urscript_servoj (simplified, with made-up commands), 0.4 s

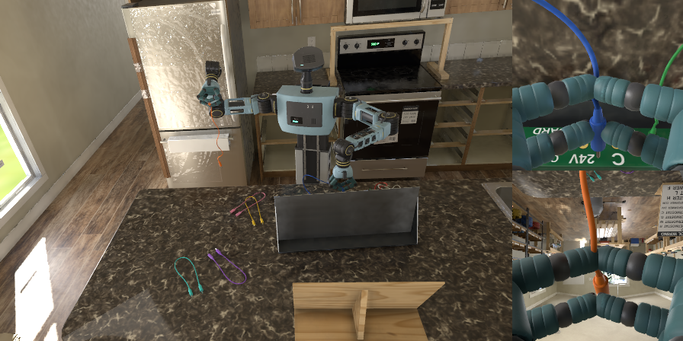R joints 78 69 -17 104 -95 99 103, 479 -364 485, 79 22 -58, -26 96 0, 0, tips 19 -4 108, 19 5 108, -19 4 105, -19 -6 105. L joints 96 52 -95 90 93 -89 -32, 525 269 133, 2 1 -100, -34 94 0, 0, tips 19 4 107, 19 -6 109, -19 -10 107, -19 10 107. Torso joints 766. Base. Camera 1910 434 1146, -78 -32 -54, -33 94 -8
right: servoj([1.3643, 1.1991, -0.2930, 1.8224, -1.6595, 1.7198, 1.8017])
right: rq_move(255)
right: set_thumb([0.019, -0.004, 0.108])
right: set_index([0.019, 0.005, 0.108])
right: set_middle([-0.019, 0.004, 0.105])
right: set_ring([-0.019, -0.006, 0.105])
left: servoj([1.6734, 0.9002, -1.6624, 1.5697, 1.6169, -1.5465, -0.5576])
left: rq_move(255)
left: set_thumb([0.019, 0.004, 0.107])
left: set_index([0.019, -0.006, 0.109])
left: set_middle([-0.019, -0.010, 0.107])
left: set_ring([-0.019, 0.010, 0.107])
set_torso([0.766])
set_base([0.000, 0.000, 0.0000])

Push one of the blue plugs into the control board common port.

right: servoj([1.3643, 1.1997, -0.2929, 1.8232, -1.6597, 1.7201, 1.8023])
right: rq_move(254)
right: set_thumb([0.019, 0.008, 0.097])
right: set_index([0.019, -0.013, 0.090])
right: set_middle([-0.019, -0.009, 0.093])
right: set_ring([-0.019, 0.008, 0.093])
left: servoj([1.5419, 0.8242, -1.6794, 1.2690, 1.5892, -1.4412, -0.7802])
left: set_thumb([0.019, -0.008, 0.096])
left: set_index([0.019, 0.013, 0.089])
left: set_middle([-0.019, 0.008, 0.091])
left: set_ring([-0.019, -0.008, 0.091])
